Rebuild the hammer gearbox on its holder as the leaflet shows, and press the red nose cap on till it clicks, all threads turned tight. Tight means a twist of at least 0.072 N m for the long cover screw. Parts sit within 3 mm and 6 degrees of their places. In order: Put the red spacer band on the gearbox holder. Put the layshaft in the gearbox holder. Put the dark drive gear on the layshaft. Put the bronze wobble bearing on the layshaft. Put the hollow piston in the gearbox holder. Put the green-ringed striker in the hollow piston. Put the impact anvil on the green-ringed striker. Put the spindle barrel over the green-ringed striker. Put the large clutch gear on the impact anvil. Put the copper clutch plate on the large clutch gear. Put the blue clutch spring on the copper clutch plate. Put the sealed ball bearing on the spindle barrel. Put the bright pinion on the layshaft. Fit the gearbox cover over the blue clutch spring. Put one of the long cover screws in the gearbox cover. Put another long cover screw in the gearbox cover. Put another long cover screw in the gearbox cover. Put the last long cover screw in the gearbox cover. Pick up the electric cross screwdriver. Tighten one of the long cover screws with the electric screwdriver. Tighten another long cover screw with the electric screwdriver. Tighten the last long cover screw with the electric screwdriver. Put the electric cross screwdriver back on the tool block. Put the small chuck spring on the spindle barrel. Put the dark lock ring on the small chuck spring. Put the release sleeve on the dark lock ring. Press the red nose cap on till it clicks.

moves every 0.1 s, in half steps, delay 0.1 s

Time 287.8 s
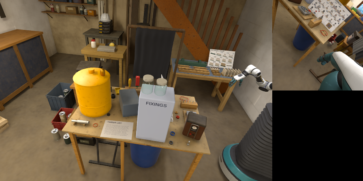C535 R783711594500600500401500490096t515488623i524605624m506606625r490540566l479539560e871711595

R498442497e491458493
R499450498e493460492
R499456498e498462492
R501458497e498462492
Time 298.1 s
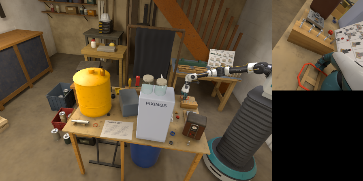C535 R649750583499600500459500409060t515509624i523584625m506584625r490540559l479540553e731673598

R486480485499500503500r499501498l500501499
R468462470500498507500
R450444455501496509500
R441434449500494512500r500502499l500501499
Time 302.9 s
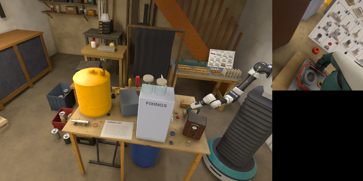C535 R646744510501600501401501516060t515509624i524584625m506584625r490543556l478542551e744708536

hold
Rt500508500i500496500m500496500
Rt500499500i500499500m500499500
Rt500498500i500502500m500502500
Rt500497500i500505500m500505500
Rt500495500i500508500m500508500r500499502l500499501
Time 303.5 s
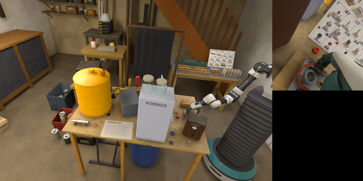C535 R646744510501600501401500516062t515506624i524584625m506584625r490543556l478542551e744708536

Rt500495500i500508500m500508500r500497503l501498505
Rt500497500i500504500m500507500r500498506l500499504
Ri499500500m500505500r500499504l501498504
R502488499i500499500l501499504
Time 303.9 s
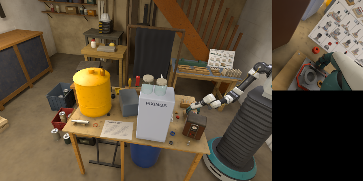C535 R646744510501600501401500516075t515502625i524593626m506592625r490540559l478540554e744708536

R502470499t500501500i500499500m500499500r500500502l501499504
R502454499m500497500r500500502
R502452499r500500502
R503464498r500500502l500500501
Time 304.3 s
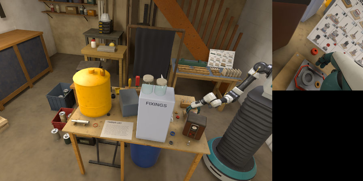C535 R646740510501600501401500516075t515502625i524592625m506593625r490540563l479539559e743707536

R503480498r500500502
Rr500500502
R502496499
hold
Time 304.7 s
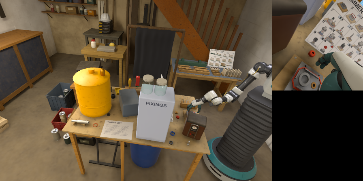C535 R646736510501600501401501516074t515502625i524592625m506592625r490540566l479539560e742707536

hold
Rt500498500i499502500m500494499
Rt500494500i496507500m499474490
Rt500489499i493511499m499460473
Rt500488498i493511498m500463458
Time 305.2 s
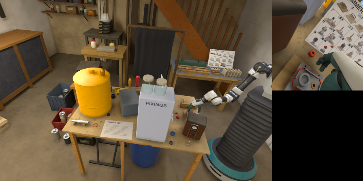C535 R646736510501600501401501516072t515498625i521597626m505573619r490540566l479539560e742707536

Rm501479466
Rm500493482
Rm501498493
Rm500499494
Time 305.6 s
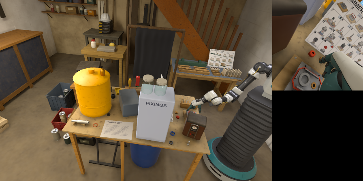C535 R646736510501600501401501516072t515488623i515606624m506544580r490540566l479539560e742707536

hold
Rt500504501i499495501m500500497
R502490503503496501500t500518502i499483502
R501480509504488502500i500483502
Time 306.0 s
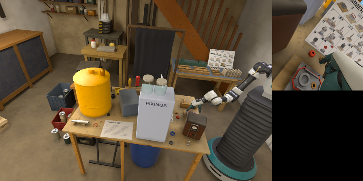C535 R646736510501600501401501515067t515490623i515602625m506543574r490540566l479539560e742707536

R499466517508478505500t500514500i500487500
R497456523509470507500t500512500i500490500
R496454528509468507500t500513500i500490500
R495458531509468507500t500514500i500488500
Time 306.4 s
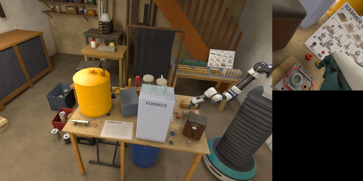C535 R645729514496600506400497498038t515511624i515583626m506543574r490540566l479539560e741707541

R495466535510466506500t500510500i500488500
R493472539510466506500t500509500i500487500
R493482544510466508500t500508500i500494500
R493488546510466508500t500503500i500495500
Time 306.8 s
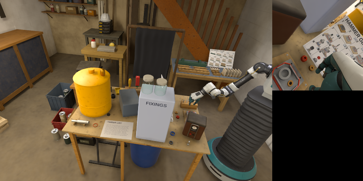C535 R643723522490599512404493474017t515524625i515568626m506543574r490540566l479539560e739705553

R492494549509466507500
R490494550509468507500t501503499i501493499
R491496552509468507500t500502500i500499500
R491498552510466506500
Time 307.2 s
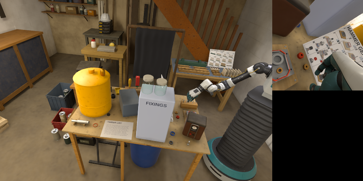C535 R640722533481597515413491451010t515528624i516563625m506543574r490540566l479539560e738700571

R491500552510466506500
R490504550510466508500
R491510547510466508500
R492516545509468507500
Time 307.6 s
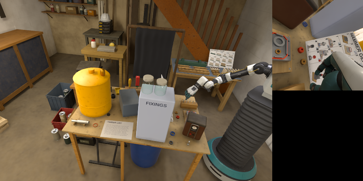C535 R637723544472595517429492431011t515528624i515565626m506543574r490540566l479539560e737689588

R493516539508472505500
R495514531505478504500
R499508517504488502500
R500502504501496502500
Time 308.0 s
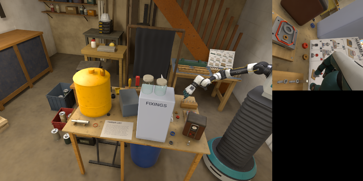C535 R635727551466593516443493418011t515528624i515565626m506543574r490540566l479539560e737681597

hold
hold
R503516498
R503536498501498502500
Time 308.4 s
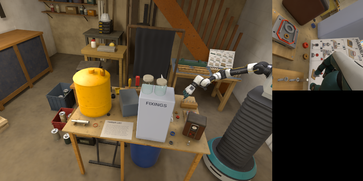C535 R635727552466593516443493418011t515528624i515565626m506543574r490540566l479539560e737681597

R503544498
R502536496
R501520497
R502504499
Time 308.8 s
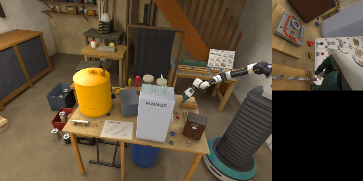C535 R636736551465592516444493417011t515528624i515565626m506543574r490540566l479539560e739686593

hold
hold
hold
Rt500505500i500493500
hold
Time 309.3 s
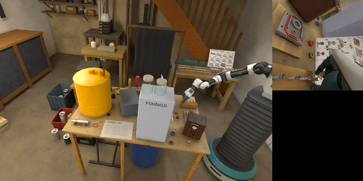C535 R636737552465592516444493417011t515528624i515565626m506543574r490540566l479539560e739687593

Rt500505500i501493500
Rt500505500i501493500
Rt500505500i501493500
Rt500505500i501493499
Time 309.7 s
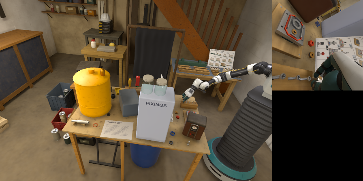C535 R636737552465592516444493417000t515535625i516556627m506543574r490540566l479539560e739687593

R501488497t500503499i501494498
R501474497t501508497i502490497m500500498r500500499l500500499
R502460499t501513495i502487495m500500497r500500497l501500497
R502454499t502517494m500500497
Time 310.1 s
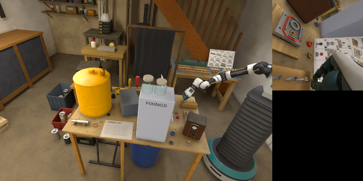C535 R636734551465592516444493417000t515534625i517551626m506543573r490540565l479539559e739686594

R503454498t502512496i501493497m500500497r500500497l501501497
R503456498t501503499i501496499m500500497r500500497l501500497
R502468499t501504499i501494498m500500497r500500497l500500498
Rt501505498i501492497m500500497r500500497l500500498
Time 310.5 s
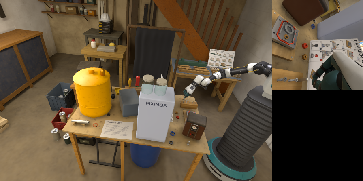C535 R636725551465592516444493417000t515539623i517550625m506544569r490540561l479539555e737679598

R502494499t501508498i501491497m500500497r500500497l500501498
Rt501509497i501491496m500500497r500501497l500501498
Rt502511497i502490496m500500497l500501498
Rt502511496i502489495m500501498
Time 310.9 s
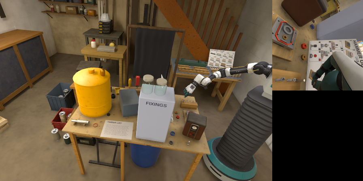C535 R636724552465592516444493417000t515538624i517548625m506544565r490541558l479540553e737678599

Rt501506498i501494498m500500498r500501498l500500499
Rt501501499i500500499m500500501r500500501l500500501
Rt500494500i499510501m500500506r500500504l500499504
Rt500489501i498517501m500500508r500499508l500499507
Rt500490501i498516501m500500507
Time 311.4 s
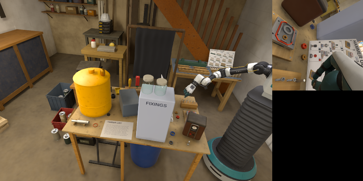C535 R636724552465592516444493417000t515536623i517554625m506544567r491541560l478540554e737678599

Rm500501503r499500504l501500504
Rm500500502r499500502
Rm500500502r500500502
R502500499
R502516499
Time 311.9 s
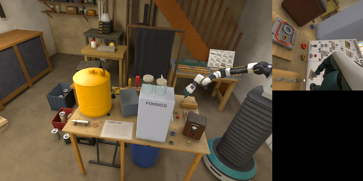C535 R636724552465592516444493417013t515527624i515567626m506544573r490540566l479539559e737678599

R502532499t500501500
R502540499
R499538498502502499500
R500536500
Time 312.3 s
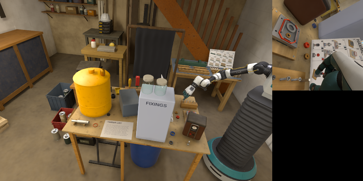C535 R636730552465592516444493417013t515528624i515567626m506544574r490540566l479539560e738682596

R502530499500500500500
R502516499
hold
hold
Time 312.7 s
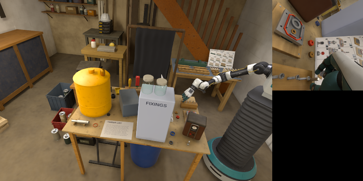C535 R635737552466593516444493418012t515528624i515567626m506544574r490540566l479539560e739687592

Rt500505500i500495500
hold
Ri500495500
Rt500504500i501495500
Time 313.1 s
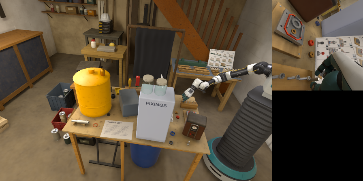C535 R635737552466593516444493418006t515532624i515563626m506544574r490540566l479539560e739687592

Rt500504500i501495500
Rt500504500i501495500
Rt500504500i500495500
Rt500504500i500494500
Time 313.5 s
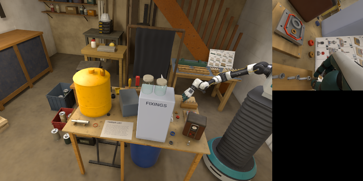C535 R635737552466593516444493418000t515536624i516558626m506544574r490540566l479539560e739687592

Rt500503499i500496499
Rt501507497i502492496m500499498r500500498l500500499
Rt501513495i502487494m500500497r500500497l500500497
Ri502487495m500500497
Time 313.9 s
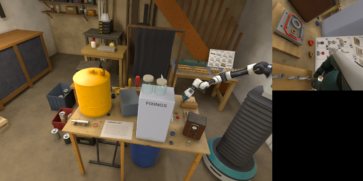C535 R635737552466593516444493418000t515537624i516555626m506544573r490540565l479539559e739687592

Rm500500497r500500497l501500497
Rm500500497r500500497
Rt502513496m500500497l501500498
Rm500500497r500500497l500500498
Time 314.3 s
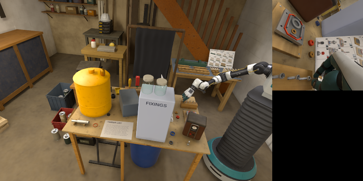C535 R635737552466593516444493418000t515537624i516555626m506544569r491540561l479540555e739687592

hold
Rm500500497r500500497l500500498
R503490498
R503480498m500500497r499501498l500501498
R502470499
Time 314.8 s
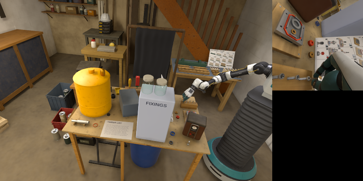C535 R636736552466592516444493418000t515538624i516555626m506544565r491540558l479540553e739687593

R502466499
R502464499m500501499r500501499l500501499
R502466499
R501466497
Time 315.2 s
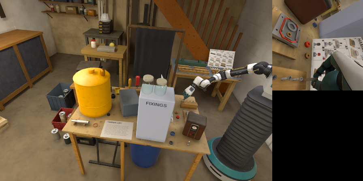C535 R635729552465592516444493418000t515538624i516555626m506545563r490541557l478541551e738683596

R502468496r500502499
R503474498
hold
R502494499
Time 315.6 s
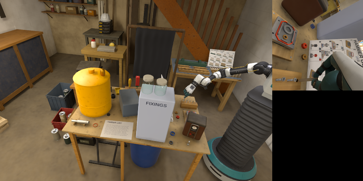C535 R636724552465592516444493418000t515538624i516555626m506545563r490543556l478541551e737678599

hold
hold
R507484480500506500500
R512472458500510500500
R522470431500516500500
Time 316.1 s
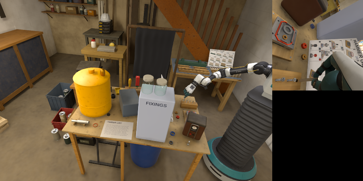C535 R636724551466593516443493418000t515538624i516555626m506545563r490543556l478541551e737679598

R529478413500520500500
R532486402500524500500
R531496400500524500500
R530516405502524499500
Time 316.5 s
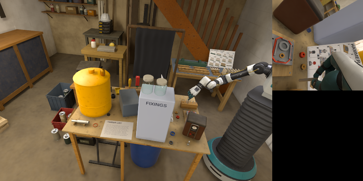C535 R641719535468593520432493427000t515538624i516555626m506545563r490543556l478541551e739694582

R529534415503522501500
R520542437503518501500
R515538459500514500500
R508520481500508500500
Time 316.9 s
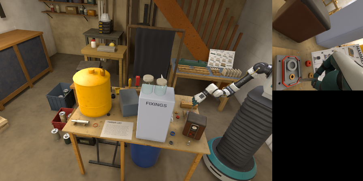C535 R647725518472593526421494438000t515538624i516555626m506545563r490543556l478541551e745708554

R504506495
R502498499
hold
hold
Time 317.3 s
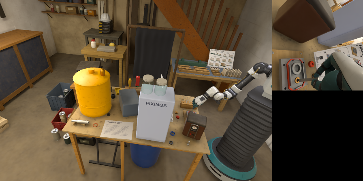C535 R647729515473593527419494441000t515538624i516555626m506545563r490543556l478541551e747709550

R503500498500500504500
R503506498500500507500
R504508500500496504500
R503504501499492503500
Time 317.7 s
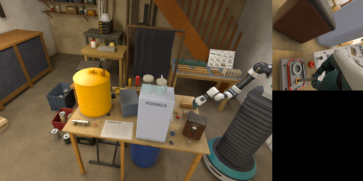C535 R648730515471592527419492441000t515538624i516555626m506545563r490543556l478541551e748710550

R501502502500490500500
R503502501500490500500
R502500499500490500500
R503500498500490500500
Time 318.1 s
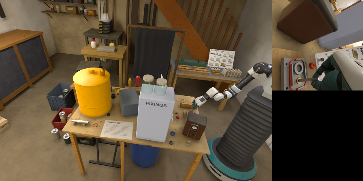C535 R648731515469592525423491436000t515538624i516555626m506545563r490543556l478541551e749710552

R502498499500490500500
R503500501500490500500
R503498501500492500500
R502498499500492500500
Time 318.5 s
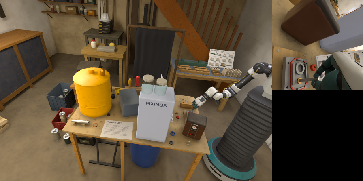C535 R648732515467592522428491431000t515538624i516555626m506545563r490543556l478541551e748709555

R502498499
hold
hold
hold
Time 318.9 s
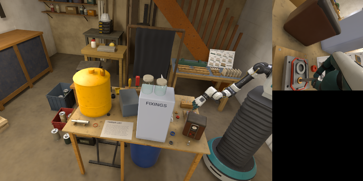C535 R648732515467592521431491428000t515538624i516555626m506545563r490543556l478541551e748709557

R502506499
R502514499
R503512498
hold
hold
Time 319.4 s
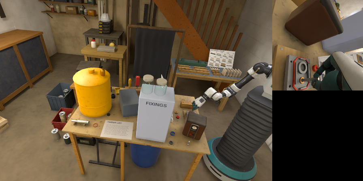C535 R648734515467592521431491429000t515538624i516555626m506545563r490543556l478541551e749709556

hold
Rt501507498i501494498
Rt499500500i500499500
Rt500498500i500502500
Rt500496500i499504500
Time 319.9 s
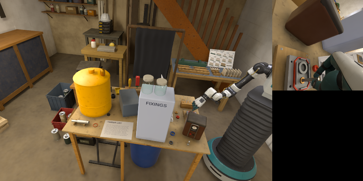C535 R648734515467592521431491429000t514536625i516556626m506545563r490543556l478541551e749709556

Rt501493499i499508499m500500502r500499502l500499501
Rt501494500m500499506r500496503l500498505
Rt500497500i499504500m500499504r500498506l501498505
Ri500501500m500498505r500499504l501498504
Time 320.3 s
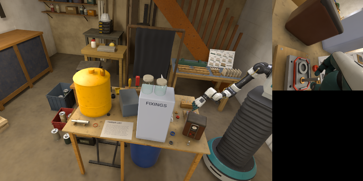C535 R648734515467592521431491429009t515530624i515563625m507544567r490540558l478540554e749709556

R502482499m500499504r500500503l501500504
R502458499m500499504r500500502
R511438496496504498500r500500502l500500503
R528432488491516493500m500500502r500500502
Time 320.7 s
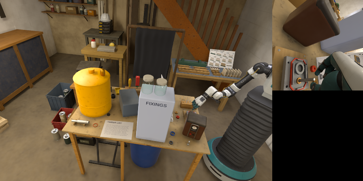C535 R648729515467592521430491429008t515530624i515564625m507543572r490540563l479539558e748709557

R541432483488524491500r500500502l500500501
R550436479486530488500m500501502r500500502
R554440477485532486500
R554442477485532486500
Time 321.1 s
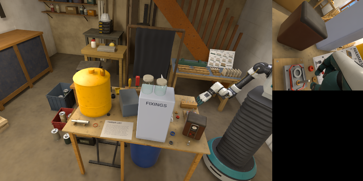C535 R657716512477596517418491443008t515530624i515564625m507543574r490540565l479539560e748709553

R552442478485532486500
R553442480484532484500
R555442479484532484500
R555444479485532486500
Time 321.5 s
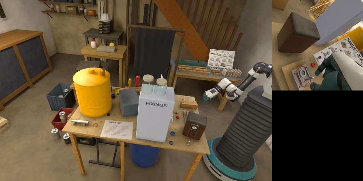C535 R668705508490599509407494464008t515530624i515564625m507543574r490540566l479539560e748710541

R549450480486528488500
R539458484489522490500
R524472490493514492500
R513486495
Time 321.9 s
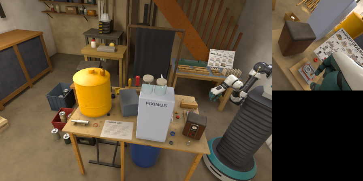C535 R677696504499600501402499482008t515530624i515564625m507543574r490540566l479539560e749709527

hold
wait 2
Rt500499501i499502501
Rt500490502i499512502
Rt500476502i499527502
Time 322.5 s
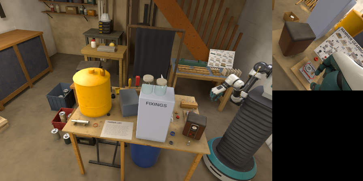C535 R678695504500600500401500484009t514530624i515564625m507543574r490540566l479539560e749708525

Rt501465499i500535498
Rt501468497i501528496
hold
hold
